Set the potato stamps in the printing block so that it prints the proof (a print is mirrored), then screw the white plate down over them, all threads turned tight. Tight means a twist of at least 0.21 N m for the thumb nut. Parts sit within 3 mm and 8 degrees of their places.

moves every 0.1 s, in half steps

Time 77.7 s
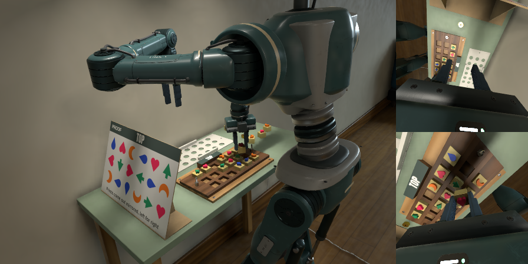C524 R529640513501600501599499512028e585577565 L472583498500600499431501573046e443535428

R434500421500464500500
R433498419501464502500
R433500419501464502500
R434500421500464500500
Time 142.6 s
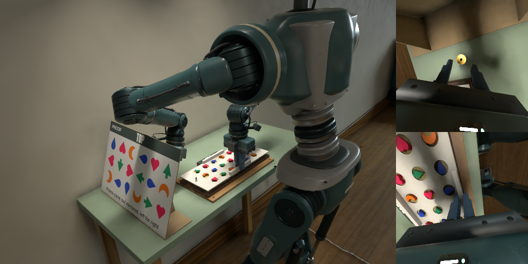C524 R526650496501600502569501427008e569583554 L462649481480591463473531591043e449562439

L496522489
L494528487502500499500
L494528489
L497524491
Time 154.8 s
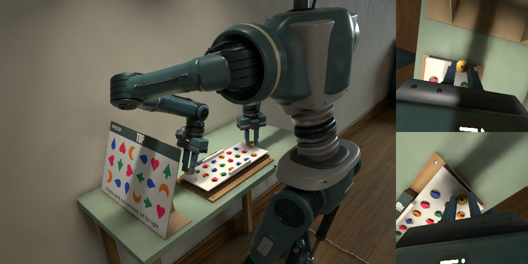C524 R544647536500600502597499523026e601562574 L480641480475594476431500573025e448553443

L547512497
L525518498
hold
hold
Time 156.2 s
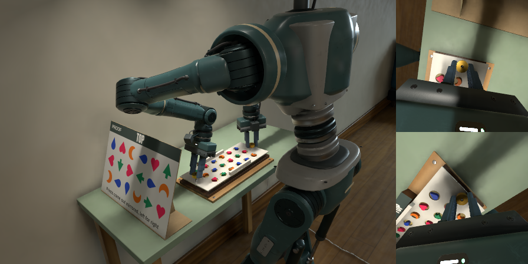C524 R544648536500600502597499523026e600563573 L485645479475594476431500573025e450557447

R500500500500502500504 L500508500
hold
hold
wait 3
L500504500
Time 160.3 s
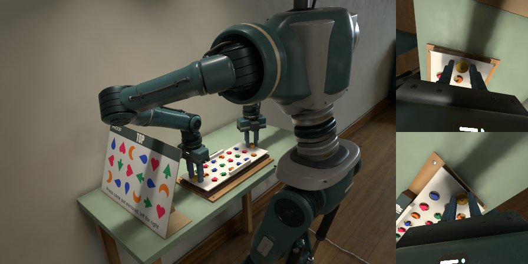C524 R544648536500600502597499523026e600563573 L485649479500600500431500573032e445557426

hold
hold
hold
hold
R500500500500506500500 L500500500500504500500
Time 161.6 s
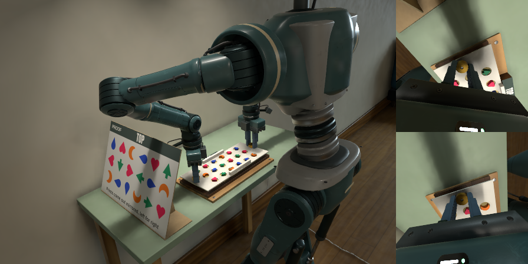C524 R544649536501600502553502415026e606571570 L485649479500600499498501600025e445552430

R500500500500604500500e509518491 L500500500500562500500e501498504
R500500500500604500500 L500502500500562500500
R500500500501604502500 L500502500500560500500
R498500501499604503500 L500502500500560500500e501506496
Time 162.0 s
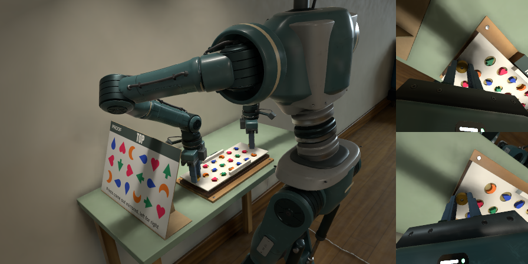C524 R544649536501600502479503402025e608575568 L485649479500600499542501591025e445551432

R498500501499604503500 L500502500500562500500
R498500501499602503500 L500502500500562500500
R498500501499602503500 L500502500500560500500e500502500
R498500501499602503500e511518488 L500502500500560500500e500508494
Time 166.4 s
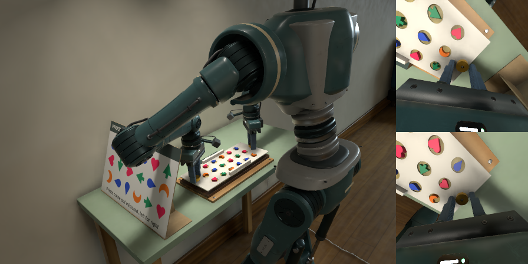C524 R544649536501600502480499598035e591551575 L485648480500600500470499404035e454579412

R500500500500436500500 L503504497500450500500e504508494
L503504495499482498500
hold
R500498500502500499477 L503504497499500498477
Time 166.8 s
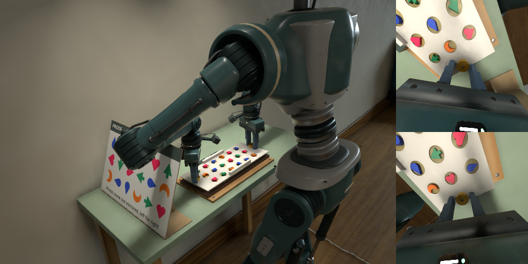C524 R544649536501600502453499588035e589549575 L485649480500600500493500400035e455580411

hold
R500500500500500500500
hold
hold
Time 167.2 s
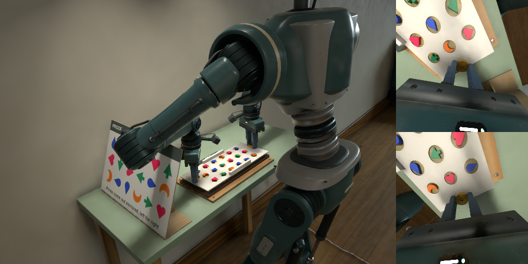C524 R544649536500600502453498588027e589549575 L485649479500600499494499400025e455580411

hold
R499500498500544500500 L504502499500538500500
R499500498500590500500 L504502499500574500500
R499500498498608501500 L504502499499588498500
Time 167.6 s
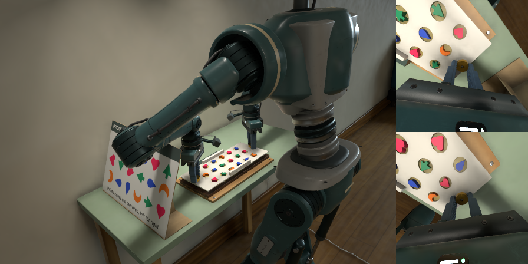C524 R544649536501600502493498600027e591552575 L485649479500600500461499408025e454579412

R499500498499608503500e525524498 L504502499499588498500
R497500499501608502500 L503502497499588498500
R498500501501608502500 L503502497497588499500e487478513
R498500501501608502500 L503504495498590501500
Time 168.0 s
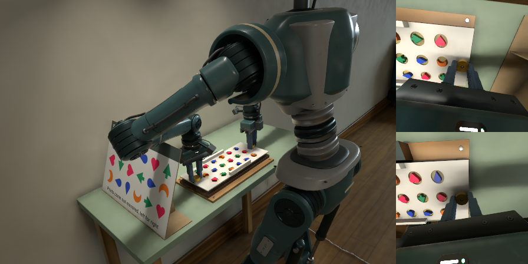C524 R544649536501600502566498575027e596558574 L485649480500600500414500449025e452575414

R498500501501608502500 L503504495498590501500
R499500503501610502500 L501504496497588499500
R499500503501610502500 L500504494497588499500
R499500503501608502500e519520494 L500504494498588501500e490478514
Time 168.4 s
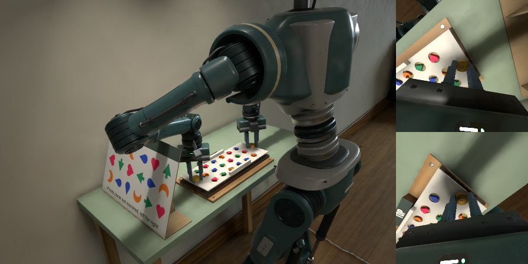C524 R544649536501600502600499504027e600564573 L485649480500600501401500511025e450572416

R499500503501608502500 L498504494496588501500
R501500502501610502500 L498504494496588501500
R501500502501610504500 L498504494498588501500
R501500502501608502500e518520492 L496504495498588501500
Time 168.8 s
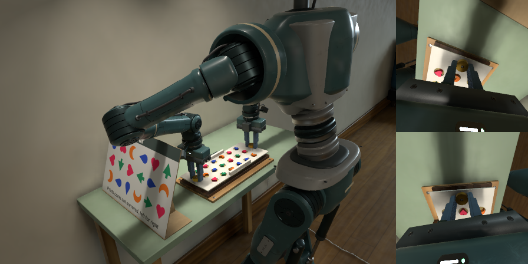C524 R544649536501600502579500438027e604569571 L486649480501600500421500562025e448568419

R501500502501608502500 L496504495499588503500
R501500502501610502500 L494504496499590503500e493478517
R503500501501608502500 L495504497499588503500
R503500501500608500500 L495504497499588503500
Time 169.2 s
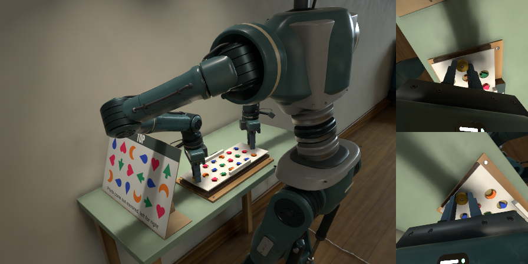C524 R544649536500600502501502400027e607573569 L486649479501600500481500598025e447564421

R502500499500608500500 L495504497499588503500
R502500499500608500500e511518490 L494504500499588503500
R502500499500608500500 L494504500501588502500
R499500498500610500500 L494504502501588502500e494474521
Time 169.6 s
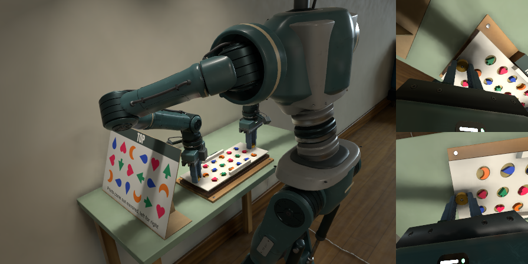C524 R544649536501600502428502430027e610578566 L486649479501600500544500590025e446560424

R499500498499610503500 L494504502501588502500
R499500498499608503500 L495504504501588502500
R499500498499608503500 L497504503501590502500
R497500499499608503500e509522484 L497504505503590501500
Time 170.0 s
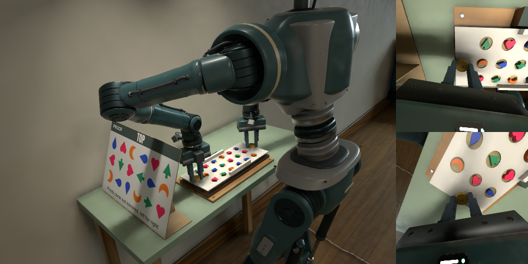C524 R545649536502600503400501503027e613583562 L485649479500600499589500546025e445555428

R497500497499608503500 L497504505503588501500
R497500497499608503500 L499504504503588501500
R495500497499602504510 L500504506502584499510
R496500499499564504508 L500504506502554499500
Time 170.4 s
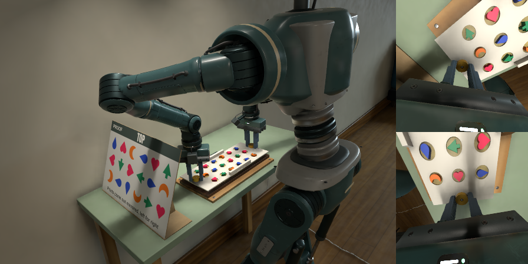C524 R544649536502600502429500570032e615589558 L485649479500600499599499488031e444551432

hold
L500500500501504502500
R499500498500492500500 L500500500501496502500
R499500498500456500500 L500500500500466500500
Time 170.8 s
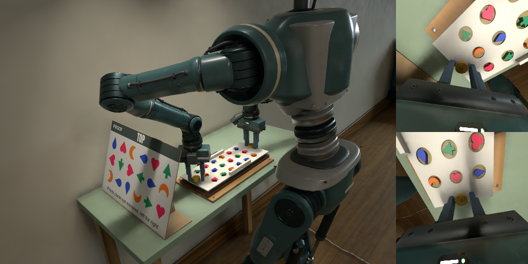C524 R544649536501600502427499569035e615589557 L485649479500600500599500488035e445551433

R500500500500416500500 L500500500500434500500
R500500500502396499500e489470525 L500500500500420500500
R502500499501390497500 L500500500500418500500
R500500500499392498500 L498500501500418500500
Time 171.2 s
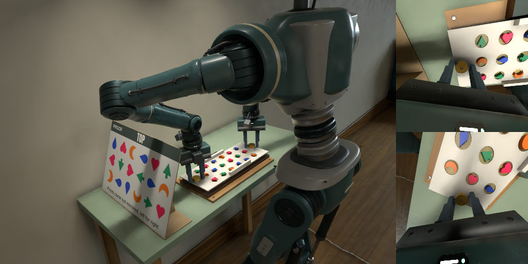C524 R544649536501600502400501500035e613584562 L485649479500600499589500545035e445555429

R500500500499392498500 L497502499500416500500e502516487
R500500500502392499500 L499500498500416500500
R500500500502392499500 L500500500500418500500
R502500499499392498500 L500500500500418500500
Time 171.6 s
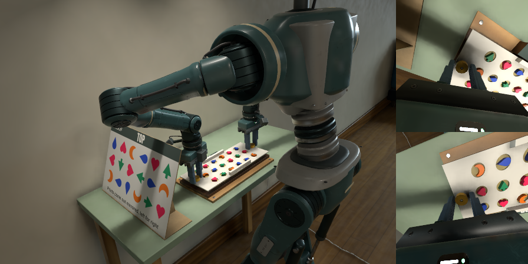C524 R544649536501600503423502436035e610579565 L485649479500600500554500584035e445558426

R500500500499390498500e487472517 L500502500500416500500
R501500502500392500500 L500500500501416502500
R500500500500392500500 L500500500501416502500
R502500499501392497500 L500500500500418500500
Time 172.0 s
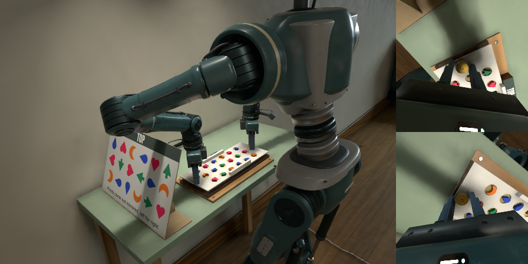C524 R544649536501600502503502400035e608574568 L485649479500600499487500599035e446563423

R500500500501390497500 L500500500500418500500
R500500500500390500500e484474514 L500500500500416500500
R500500500500392500500 L500500500500416500500e505514490
R500500500499392498500 L500500500500418500500
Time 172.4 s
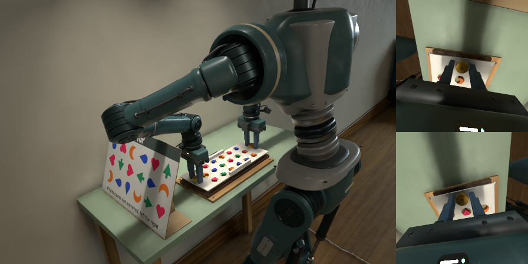C524 R544649536500600502574501433035e605569571 L485649479500600499432500573035e448567420

R500500500499392498500 L500500500500418500500
R502502499499392498500 L500502500500418500500
R499500498500390500500 L498500501501416502500
R500500500502392499500 L498500501501416502500e505514490
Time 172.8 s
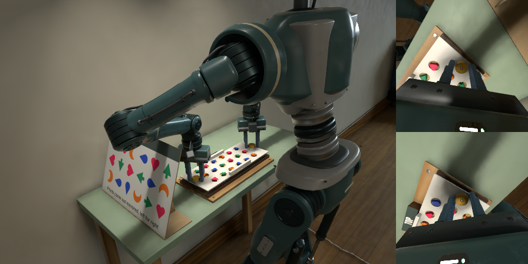C524 R544649536500600502600500497035e601564573 L485649479500600499404500528035e449570417

R500500500500392500500 L500500500502418499500
R502500499499392498500 L500500500502418499500
R502500499499392498500e475468508 L500500500500416500500
R500500500501392497500 L500500500500416500500
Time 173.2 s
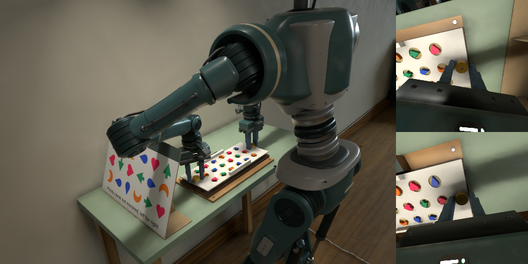C524 R544649536500600502564498576035e597559574 L485649479500600499408500460035e451574415

R500500500502392499500 L500500500500416500500
R500500500499392498500 L500500500500418500500e508514491
R500500500499392498500 L500500500500418500500
R501500502499390498500 L500500500501418502500
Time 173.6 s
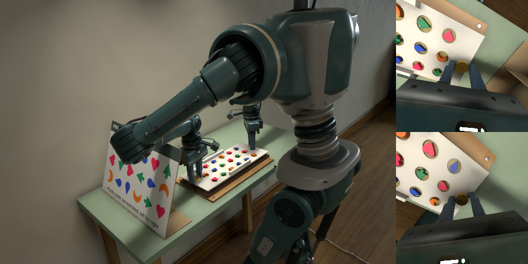C524 R544649536501600502490498599035e592553575 L485649479500600499449499414035e453577413

R502500499499398498500 L500500500501422502500
R500500500500436500500 L504502499500452500500
L503504497499482498500
hold
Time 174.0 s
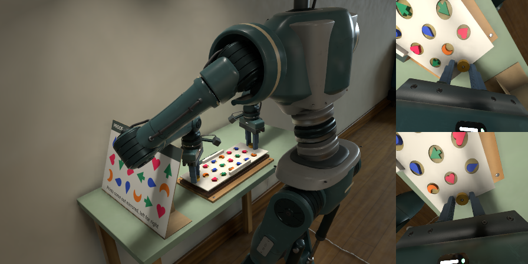C524 R544649536501600502453499588035e588549575 L485649480500600500477500403035e455580412

R500500500500500500478 L503504495499502498477
hold
hold
L504504499500502500500
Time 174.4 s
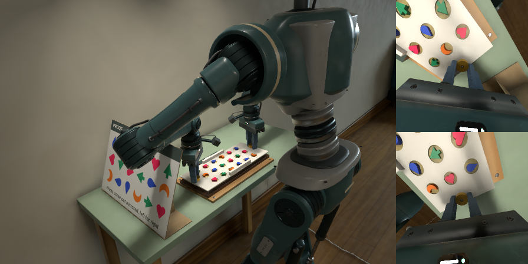C524 R544649536500600502453498588025e588549575 L485649479500600499477499403026e455580411

hold
hold
R499498498500544500500 L504504499499536498500e494490506
R499498498500590500500 L504504499499570498500
R499498498500608500500 L504504499499584498500
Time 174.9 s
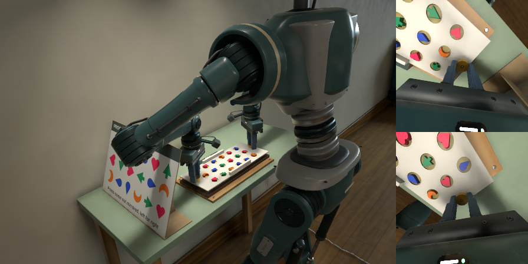C524 R544649536501600502482498598025e591552575 L485649480500600500454500411026e454578412

R499498498501610502500 L503504497497586499500
R497498499501608502500e522522497 L503504497498588501500e487480513
R498498501501608502500 L503504495498586501500
R498498501501608502500 L503504495497586499500
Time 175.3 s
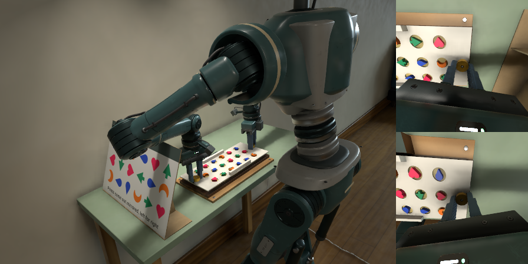C524 R544650536501600502558498581025e596558574 L485649480500600500411500454026e451574415

R498498501501610502500 L503504495497586499500
R499498503501608502500 L500504494498586501500
R499498503501608502500e519520494 L500504494498586501500e489478512
R499498503501610504500 L500504494498586501500
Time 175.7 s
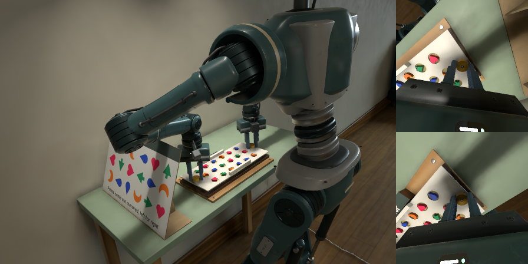C524 R544650536501600501597498524025e600563573 L485649480500600500400500506026e450571417

R499498503501610504500 L498504494498586501500
R501498502501608502500 L498504494498586501500
R501498502501608502500 L496504495499586503500
R501498502501608502500e516518492 L496504495499586503500
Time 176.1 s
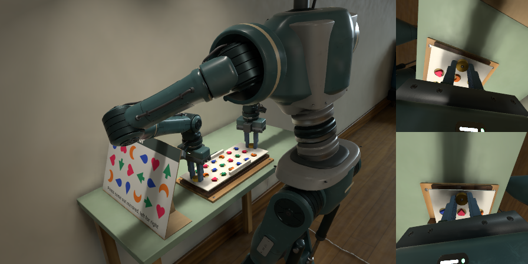C524 R544650536501600502579500439025e604569571 L486649480501600500427500568026e448567419

R501498502501610502500 L494504496499586503500
R501498502501610502500 L494504496499586503500e493478517
R503498501501608502500 L495504497499586503500
R503498501501608502500 L493504498499586503500
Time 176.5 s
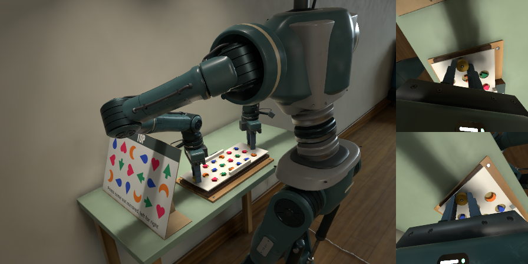C524 R544650536501600502510502401025e607573569 L486649479501600500481500598026e447563422

R502498499500608500500 L493504498499586503500
R502498499500608500500 L494504500501586502500
R502498499500610500500e511518488 L494504500501586502500
R501498497501610502500 L494502502501586502500
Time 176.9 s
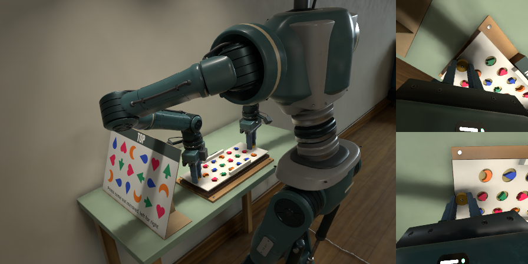C524 R544650536501600502436502424025e610578566 L486649479500600499541501591026e446560425

R499498498501608502500 L494502502501586502500e496476520
R499498498499608503500 L495502504501586502500
R499498498499608503500 L497502503502586499500
R497498497499608503500 L497502505502586499500
